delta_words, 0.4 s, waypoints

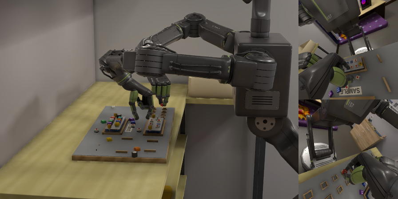R 50 501 1854, 1 100 0, 48 -1 -88, 2, tips 15 35 125, 17 59 126, 7 45 65, -10 41 58, -22 41 52. L -26 508 1690, 2 99 -13, -98 0 -19, 12, tips 15 -28 125, 15 -66 126, 6 -44 74, -10 -40 66, -21 -39 60. Base. Camera 581, 0 26 97, 100 0 0

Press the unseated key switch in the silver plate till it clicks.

R left 13 up 6 near 34 cw 36 close 2t501509498i501491497m500500500r499501499l500501500 L left 27 up 5 near 4 tipaway 1 ccw 39 tipleft 1 open 1t500500500i500500500m500500500r500500500l501500500 B500500500
